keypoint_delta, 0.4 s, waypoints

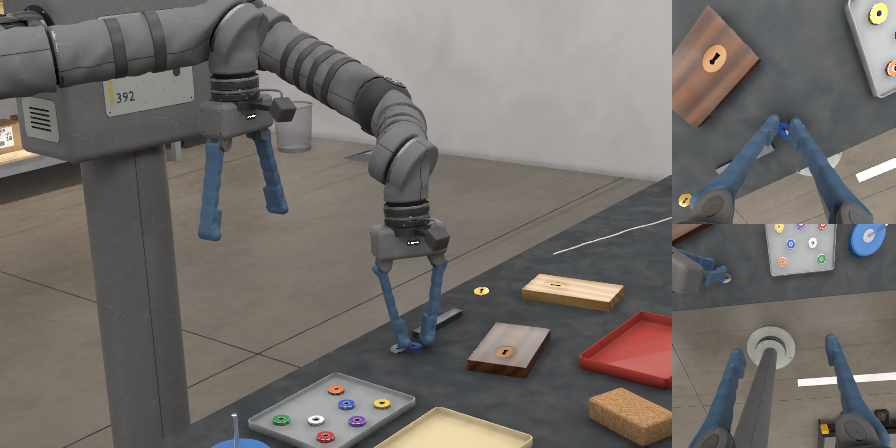R -139 379 1324, 0 100 0, -58 0 -81, 124. L 87 571 1351, 3 99 -10, -98 1 -21, 16. Camera 591, -1 28 96, 100 4 0

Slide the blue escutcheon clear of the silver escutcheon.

R500500500 L497503502498500498499499487
